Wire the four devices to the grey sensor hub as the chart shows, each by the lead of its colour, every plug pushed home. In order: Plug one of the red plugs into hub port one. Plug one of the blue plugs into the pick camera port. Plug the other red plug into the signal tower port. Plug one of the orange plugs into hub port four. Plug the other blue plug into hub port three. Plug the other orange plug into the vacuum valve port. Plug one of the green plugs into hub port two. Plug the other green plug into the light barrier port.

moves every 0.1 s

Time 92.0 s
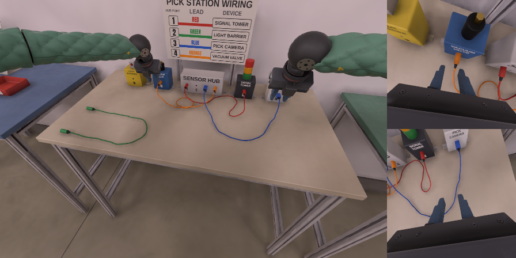C544 R572594384510590543597500478031e676535297 L446614453505590543599500489032e363539336

L454488472500474500500
L444496471499468500500
L440498471499465500500
L436499469500463500500
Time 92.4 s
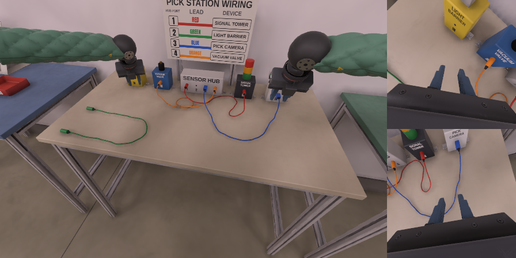C544 R573594384510590543597500478031e677535298 L423612442486590541594500534032e352533326

L438498469500463500500e481495482
L439498469500464500500
L443497471500466501500
L449499473499469501500
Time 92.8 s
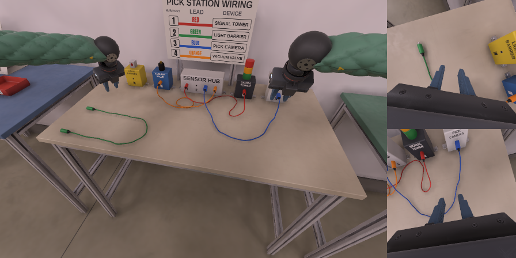C544 R573593384510590543597500478031e677535298 L400612429467590529566499575032e342531317

L453500475499471500500
L460504478500475500500
L465509481500478501500e494506495
L473516485500483501500e498508500
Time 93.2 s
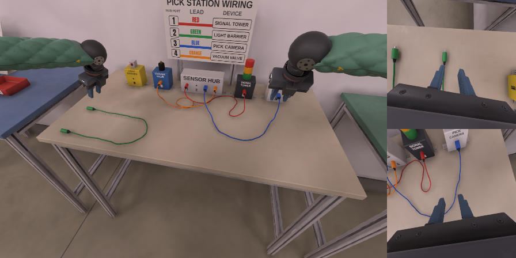C544 R573593384510590543597500478031e677535298 L384615421459590517537500593032e336532311

L481519489500488500500e501510504
L488519492499491500500
L493514495500495500500
L497507497500498500500
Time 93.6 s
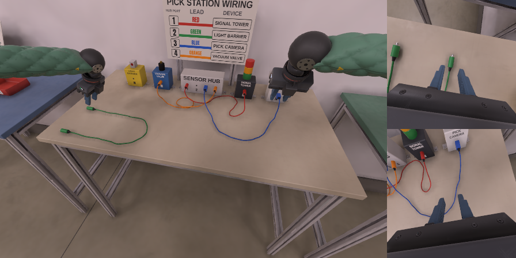C544 R573593384510590543597500478031e677535298 L380622418458590512527500596032e335535310

L498501498500499500500
hold
L500498499
hold
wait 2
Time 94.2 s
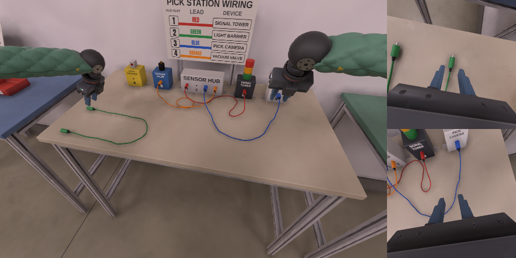C544 R573593384510590543597500478031e677535298 L380622418458590511526500596032e335535310

L496507500
L492515501500499500500
L490520501
L490519501
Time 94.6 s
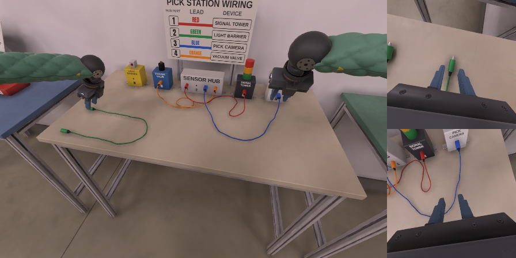C544 R573593384510590543597500478031e677535298 L377629419458590511525500597032e335538311

L492515500
L494511500
L496506500
L498501499
